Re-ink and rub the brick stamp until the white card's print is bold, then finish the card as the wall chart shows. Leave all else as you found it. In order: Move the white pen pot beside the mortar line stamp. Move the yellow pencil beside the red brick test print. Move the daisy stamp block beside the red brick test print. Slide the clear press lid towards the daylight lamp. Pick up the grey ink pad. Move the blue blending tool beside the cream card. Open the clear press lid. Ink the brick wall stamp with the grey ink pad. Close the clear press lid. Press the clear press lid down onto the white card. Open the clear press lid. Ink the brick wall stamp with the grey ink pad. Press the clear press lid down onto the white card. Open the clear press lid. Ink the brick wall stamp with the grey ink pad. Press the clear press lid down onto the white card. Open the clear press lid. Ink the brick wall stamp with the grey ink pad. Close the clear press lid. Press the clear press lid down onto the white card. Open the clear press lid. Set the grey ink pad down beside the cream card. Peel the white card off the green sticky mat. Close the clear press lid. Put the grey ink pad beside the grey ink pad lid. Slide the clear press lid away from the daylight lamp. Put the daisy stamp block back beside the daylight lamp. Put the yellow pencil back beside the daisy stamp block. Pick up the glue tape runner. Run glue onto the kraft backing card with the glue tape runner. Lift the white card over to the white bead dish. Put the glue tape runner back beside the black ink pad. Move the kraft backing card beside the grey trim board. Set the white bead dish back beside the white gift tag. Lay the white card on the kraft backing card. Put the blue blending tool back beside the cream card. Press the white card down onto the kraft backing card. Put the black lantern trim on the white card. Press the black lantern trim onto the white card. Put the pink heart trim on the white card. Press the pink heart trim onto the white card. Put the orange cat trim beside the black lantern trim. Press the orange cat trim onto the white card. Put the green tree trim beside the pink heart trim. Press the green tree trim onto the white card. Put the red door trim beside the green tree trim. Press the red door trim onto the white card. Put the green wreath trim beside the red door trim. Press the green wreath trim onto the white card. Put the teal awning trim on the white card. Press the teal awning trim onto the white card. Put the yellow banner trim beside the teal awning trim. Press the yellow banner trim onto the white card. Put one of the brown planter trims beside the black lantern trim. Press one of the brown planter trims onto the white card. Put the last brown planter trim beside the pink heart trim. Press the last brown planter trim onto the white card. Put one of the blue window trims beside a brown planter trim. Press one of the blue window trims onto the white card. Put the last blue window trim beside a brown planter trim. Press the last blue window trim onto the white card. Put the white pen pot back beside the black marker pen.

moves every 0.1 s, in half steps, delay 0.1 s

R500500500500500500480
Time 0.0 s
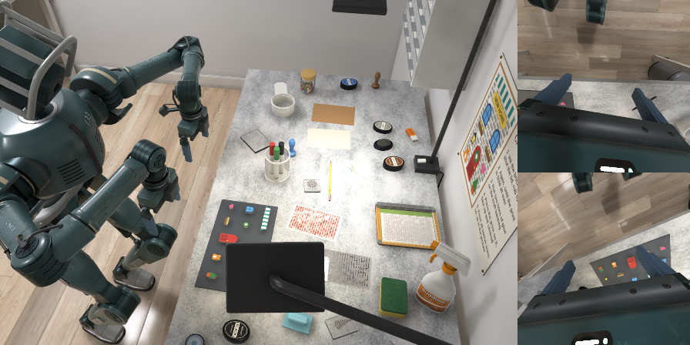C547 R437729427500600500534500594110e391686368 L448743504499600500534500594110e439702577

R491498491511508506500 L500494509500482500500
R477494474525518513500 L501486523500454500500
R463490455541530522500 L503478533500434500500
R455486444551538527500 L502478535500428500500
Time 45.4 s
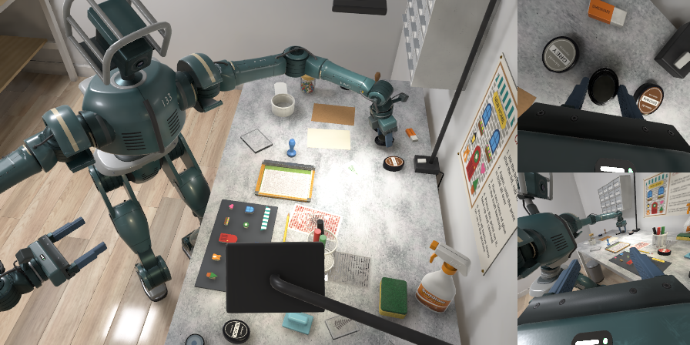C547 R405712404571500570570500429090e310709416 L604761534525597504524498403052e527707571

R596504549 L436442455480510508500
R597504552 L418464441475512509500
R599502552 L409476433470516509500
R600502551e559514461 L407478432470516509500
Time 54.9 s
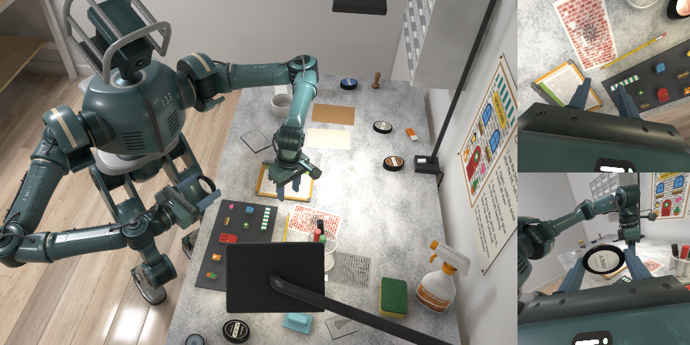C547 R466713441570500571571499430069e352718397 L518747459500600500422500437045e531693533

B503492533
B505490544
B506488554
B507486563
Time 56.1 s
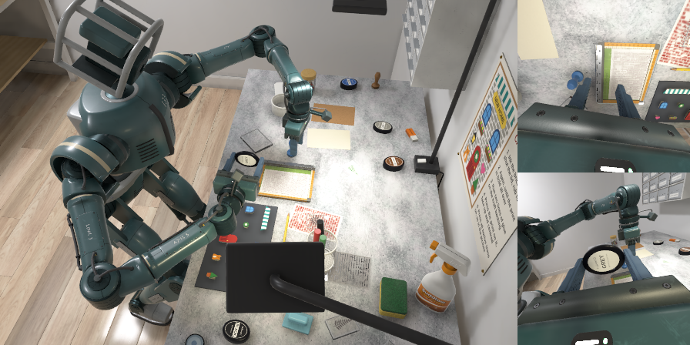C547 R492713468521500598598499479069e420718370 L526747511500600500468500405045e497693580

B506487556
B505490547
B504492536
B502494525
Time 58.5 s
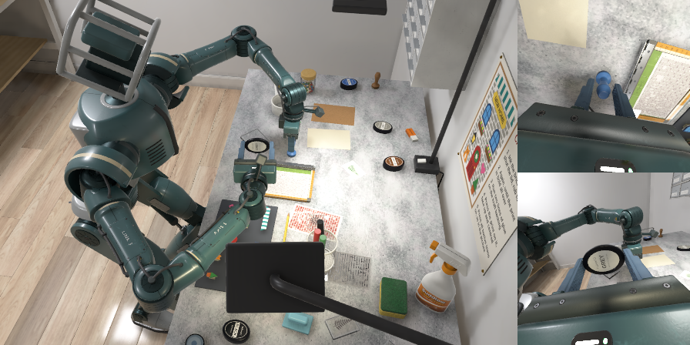C547 R496713478505500600600499495069e441718369 L524763525500600500483500402030e485699588

L500500500500500500496
hold
L500500500500500500496
hold
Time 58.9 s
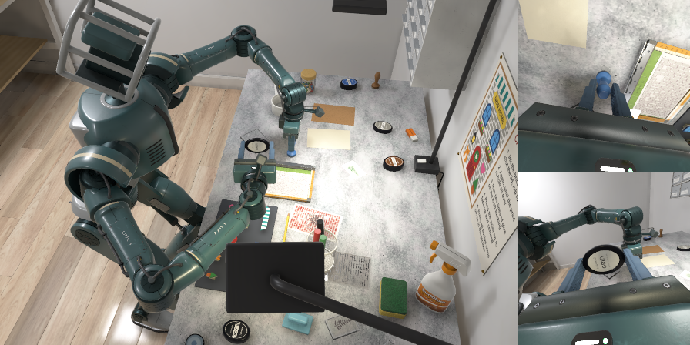C547 R496713478505500600600499495069e441718369 L524763525500600500483500402022e485699588

L500500500500500500496
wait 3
R494504472486502501500 L507478499500500500496
R488510442471504503500 L519462499
R481512413459506505500 L552468496
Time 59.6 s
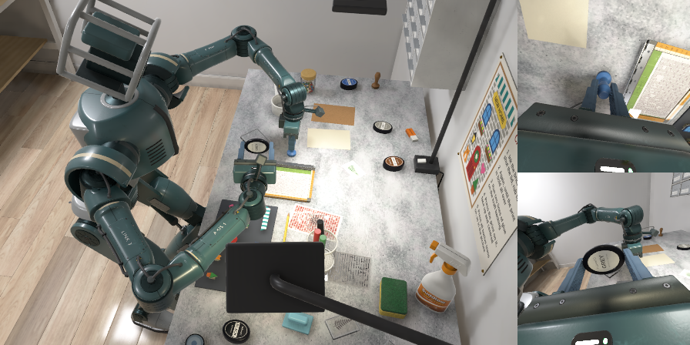C547 R496714474506507600600499494069e437713366 L525760525500600500483500402021e485698588

R477516397451508508500 L585488493
R476516388446508508500 L604498492
R474516387446508508500 L607500491
R475516389446508508500e440456484 L601500493
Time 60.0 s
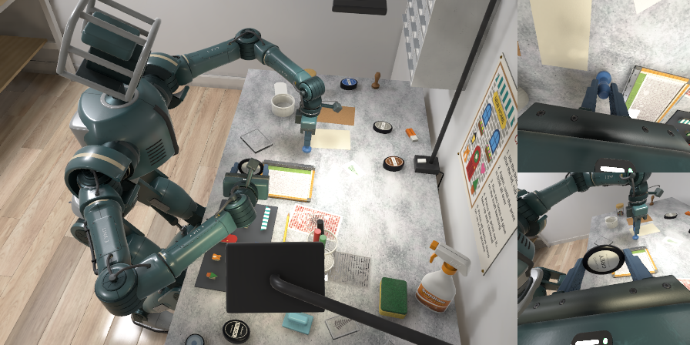C547 R491717453510541591599501489069e422701359 L543757524499600500483500402021e492699575

R477514397451508508500 L590504493
R482510418460506506500 L563514497
R489508444473504504500 L533526497
R494504472486500501500 L514528499
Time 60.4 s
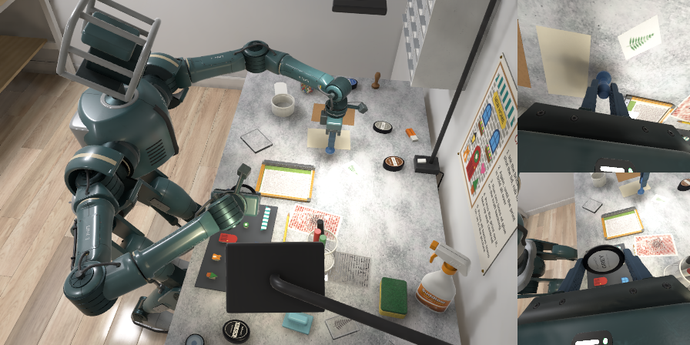C547 R487720433513568573599500483069e414697357 L558759523500600500483500402021e496701563

R498500490495500502500 L504522500
L500512500500500500500
L500504500
R499500502
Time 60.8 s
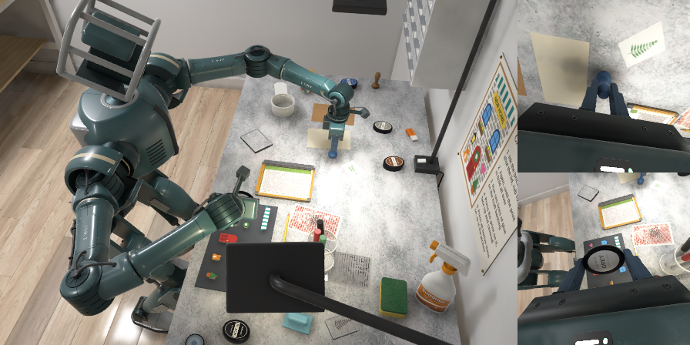C547 R486720431512571570598500482069e414696357 L560763523500600500483500401021e496703562

hold
hold
hold
L500500500500500500521
hold
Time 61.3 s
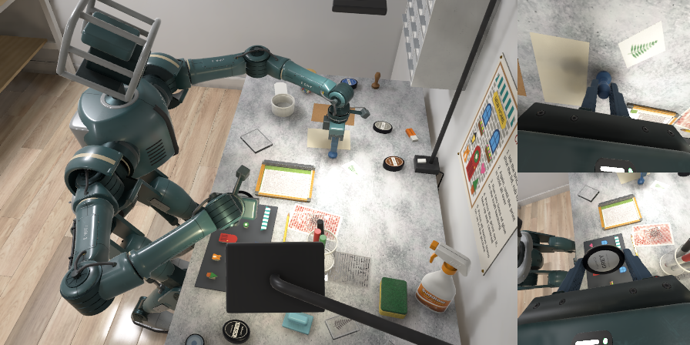C547 R486720431512571570598500482069e414696357 L560763523500600500483500402026e496703562

hold
hold
hold
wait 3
L500472500
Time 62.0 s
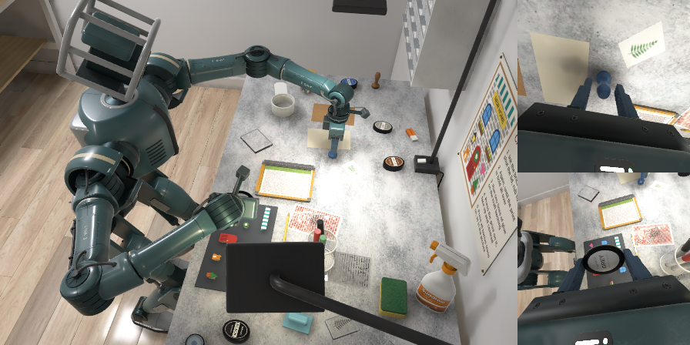C547 R486720431512571570598500482069e414696357 L560763523500600500483500402042e496703562

L497444496
L483434482505500498500
L465448463512500499500e496460491
L446476444517500498500
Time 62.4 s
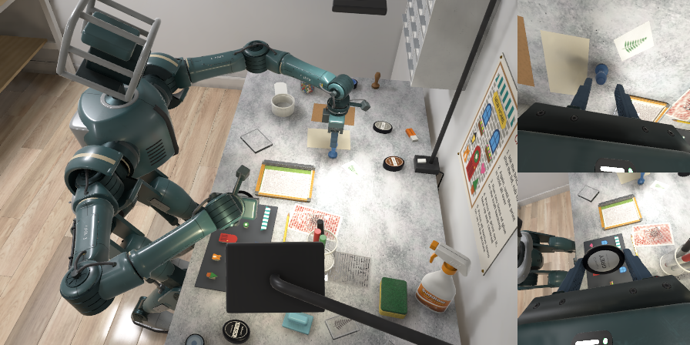C547 R486720431512571570598500482069e414696357 L556751519501600504483504402042e496696562

L432500432522500498500
L426516427522500496500
L427516425522500496500
L425514424522500496500
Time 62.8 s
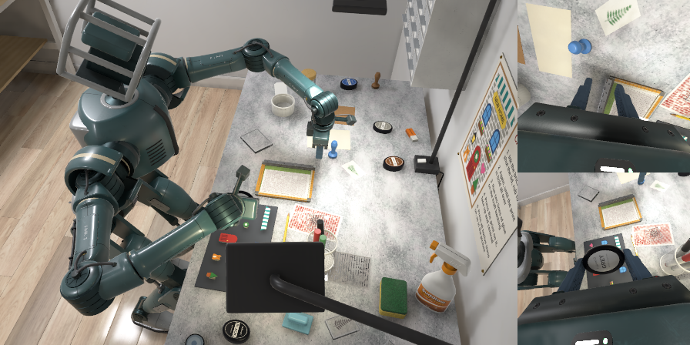C547 R486720431512571570598500482069e414697357 L541753504504598519483520403042e496693554

L425514424522500496500
L427514425522500498500
L427516428522500498500
L429514429522500498500
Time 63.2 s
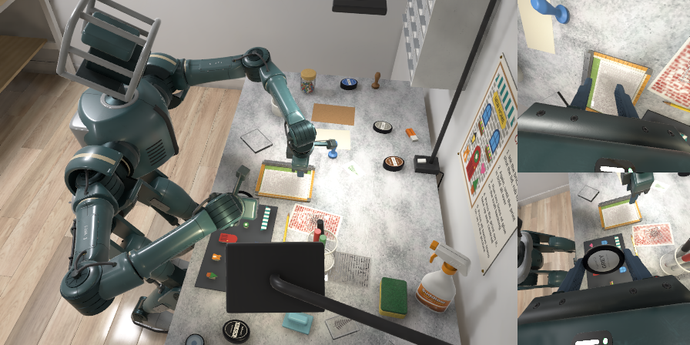C547 R486720431512571570598500482069e414696358 L526756488506593535484536408042e496693538

L437512435520500497500
L452508450514500499500e482494432
L466506466510500498500e482484448
L482502483e489486474
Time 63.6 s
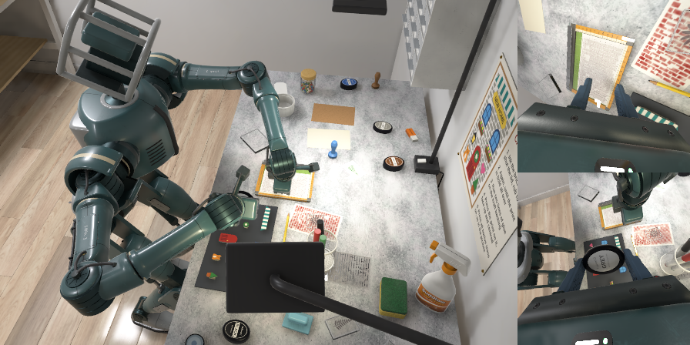C547 R486720431512571570598500482069e414696357 L516757477508588546484547413042e493692522

L494502494
hold
hold
hold
L499522497
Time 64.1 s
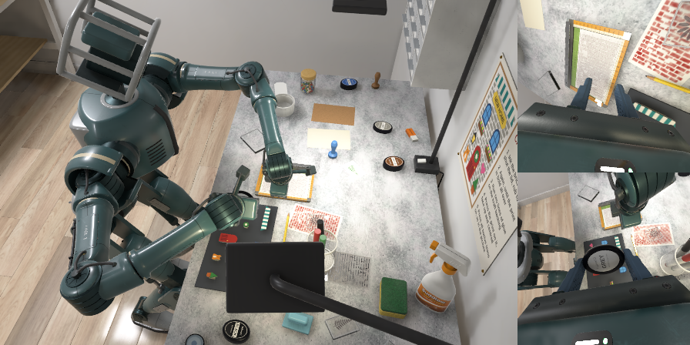C547 R486720431512571570598500482069e414696357 L515758476508588546484547413042e493691521

L500542496
L500548500
L502538505
L502526508
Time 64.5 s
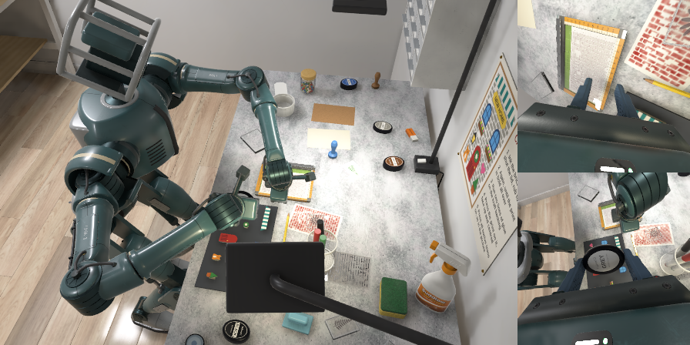C547 R486720431512571570598500482069e414696357 L515765476508588546484547413042e493696520

L502514508
L502506508
L500502509
L502500510
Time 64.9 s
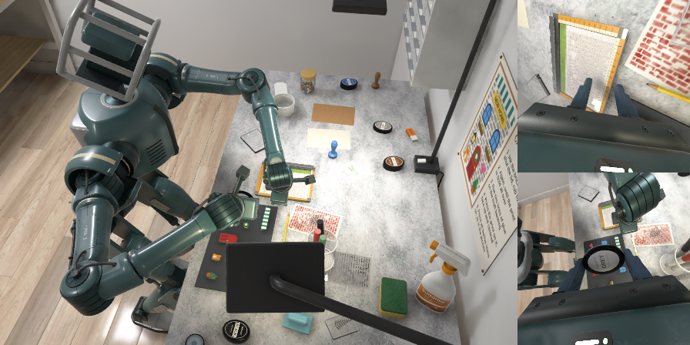C547 R486720431512571570598500482069e414696357 L515768478508588546484547413042e494697522

L502498508
L502498505
L501496503
L501492503503500499500
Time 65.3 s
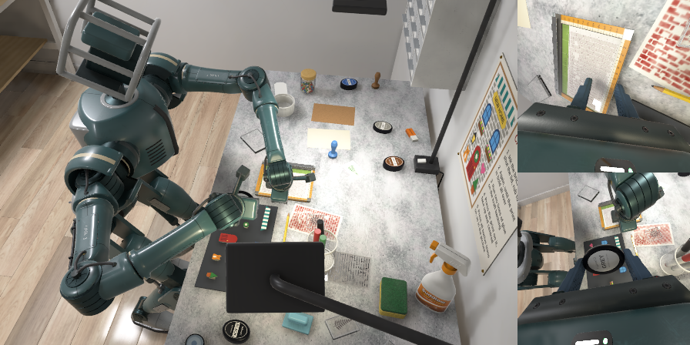C547 R486720431512571570598500482069e414696357 L515768479508588546484547413042e494696523

L501484503505500498497
L499478502511500497500
L499474502515500497500
L500470504518500496500
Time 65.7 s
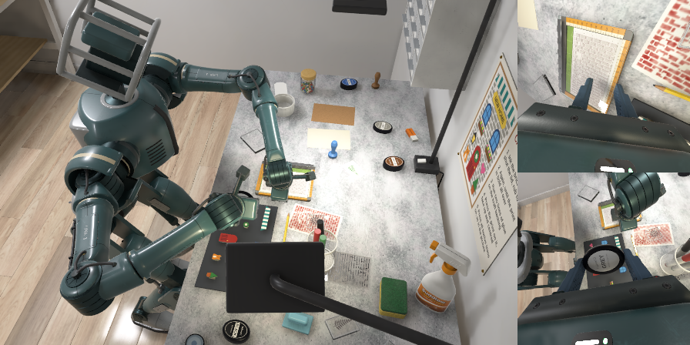C547 R486720431512571570598500482069e414696357 L515764480509586551485552416039e493695520

L501464507520498497500
L502460510524498497500e481478467
L503456511525500495500e477468463
L503458515521500495500
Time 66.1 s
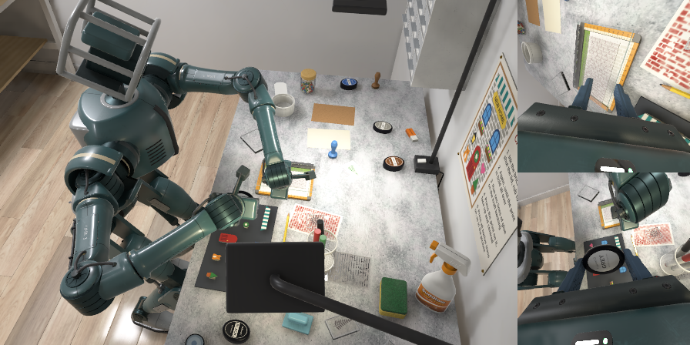C547 R486720431512571570598500482069e414696357 L516757481511576564487565425039e489690514

L504460518513500498500
L504464522
L504464522e499464520
L503466524e493456517
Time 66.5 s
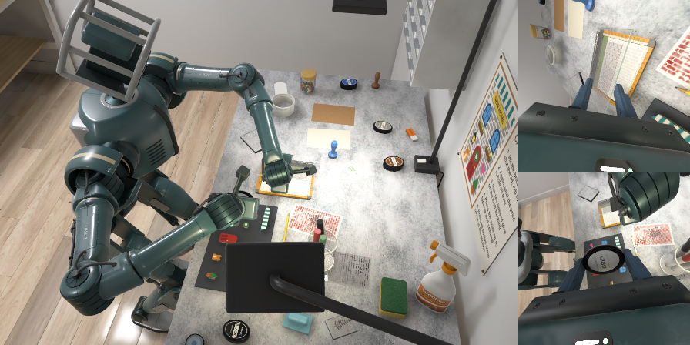C547 R486720431512571570598500482069e414696357 L516749485512571569488570430039e489684515

L505466525
L505468525
L506470528
L506474531496500500500e497464532
